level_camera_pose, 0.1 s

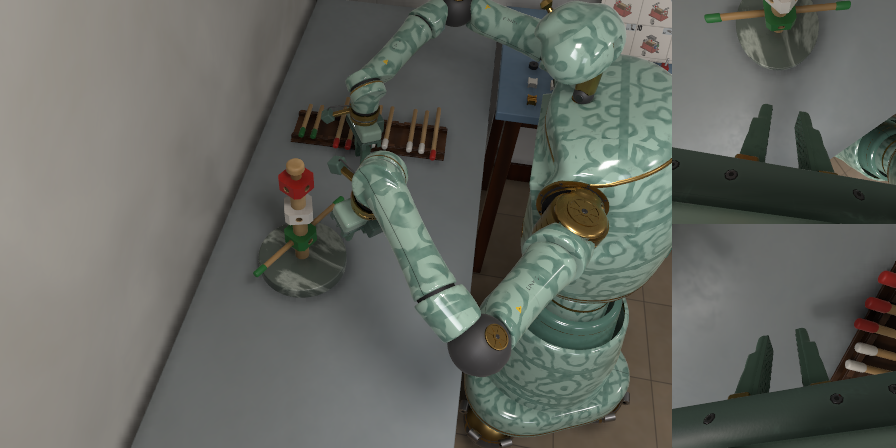R 52 1137 1144, -2 100 -2, -32 1 95, 25. L 28 950 764, -16 95 28, 87 0 50, 25. Base. Camera 1232, -1 77 63, 100 1 0
R513784536498600498468501595025 L507737441484595528587500550025 B500500500

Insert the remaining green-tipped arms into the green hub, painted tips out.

B499500451
